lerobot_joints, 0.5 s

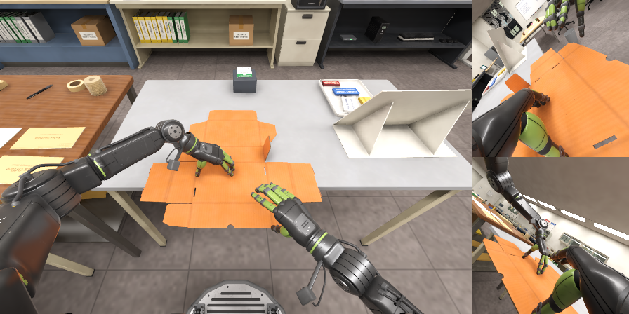R joints -26 40 -23 135 14 -10 7, 326 -81 861, 56 46 -69, 52 46 72, 96, tips 15 -13 123, 21 103 125, 4 106 125, -12 107 121, -28 104 102. L joints 59 32 -73 78 96 -58 -55, 499 74 794, 1 -4 -100, -4 100 -4, 96, tips 15 14 122, 21 -106 124, 4 -105 124, -13 -107 122, -27 -103 103. Torso joints 399. Base. Head 0 50. Camera 94 0 1364, 64 0 -77, 0 -100 0
{"right_j1.pos": -25.6, "right_j2.pos": 39.9, "right_j3.pos": -22.5, "right_j4.pos": 134.7, "right_j5.pos": 14.4, "right_j6.pos": -9.5, "right_j7.pos": 6.5, "right_grip.pos": 100, "right_thumb_x.pos": 15.5, "right_thumb_y.pos": -12.6, "right_thumb_z.pos": 122.7, "right_index_x.pos": 20.9, "right_index_y.pos": 103.0, "right_index_z.pos": 125.1, "right_middle_x.pos": 4.0, "right_middle_y.pos": 106.5, "right_middle_z.pos": 125.2, "right_ring_x.pos": -12.5, "right_ring_y.pos": 106.5, "right_ring_z.pos": 121.4, "right_little_x.pos": -28.4, "right_little_y.pos": 104.2, "right_little_z.pos": 102.3, "left_j1.pos": 59.5, "left_j2.pos": 32.0, "left_j3.pos": -72.9, "left_j4.pos": 77.6, "left_j5.pos": 96.0, "left_j6.pos": -58.3, "left_j7.pos": -55.3, "left_grip.pos": 100, "left_thumb_x.pos": 15.3, "left_thumb_y.pos": 14.3, "left_thumb_z.pos": 122.2, "left_index_x.pos": 21.1, "left_index_y.pos": -105.5, "left_index_z.pos": 124.3, "left_middle_x.pos": 4.4, "left_middle_y.pos": -104.6, "left_middle_z.pos": 124.4, "left_ring_x.pos": -12.5, "left_ring_y.pos": -107.0, "left_ring_z.pos": 122.0, "left_little_x.pos": -27.5, "left_little_y.pos": -103.3, "left_little_z.pos": 102.8, "t1.pos": 399.4, "forward.pos": 0.0, "left.pos": 0.0, "turn_left.pos": 0.0, "pan.pos": 0.0, "tilt.pos": 50.1}

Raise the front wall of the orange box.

{"right_j1.pos": -21.8, "right_j2.pos": 30.4, "right_j3.pos": -31.3, "right_j4.pos": 119.5, "right_j5.pos": 9.5, "right_j6.pos": 2.3, "right_j7.pos": 2.2, "right_grip.pos": 100, "right_thumb_x.pos": 15.3, "right_thumb_y.pos": -13.1, "right_thumb_z.pos": 123.0, "right_index_x.pos": 21.1, "right_index_y.pos": 105.6, "right_index_z.pos": 123.7, "right_middle_x.pos": 4.0, "right_middle_y.pos": 105.7, "right_middle_z.pos": 125.3, "right_ring_x.pos": -12.5, "right_ring_y.pos": 106.6, "right_ring_z.pos": 121.4, "right_little_x.pos": -28.4, "right_little_y.pos": 104.3, "right_little_z.pos": 102.2, "left_j1.pos": 58.7, "left_j2.pos": 31.4, "left_j3.pos": -73.6, "left_j4.pos": 76.4, "left_j5.pos": 95.6, "left_j6.pos": -58.1, "left_j7.pos": -56.0, "left_grip.pos": 100, "left_thumb_x.pos": 15.3, "left_thumb_y.pos": 10.8, "left_thumb_z.pos": 123.3, "left_index_x.pos": 21.0, "left_index_y.pos": -104.8, "left_index_z.pos": 124.5, "left_middle_x.pos": 3.3, "left_middle_y.pos": -108.8, "left_middle_z.pos": 126.7, "left_ring_x.pos": -12.5, "left_ring_y.pos": -107.2, "left_ring_z.pos": 121.9, "left_little_x.pos": -27.7, "left_little_y.pos": -104.9, "left_little_z.pos": 102.3, "t1.pos": 398.9, "forward.pos": 0.1, "left.pos": 0.0, "turn_left.pos": 0.0, "pan.pos": 0.1, "tilt.pos": 50.0}
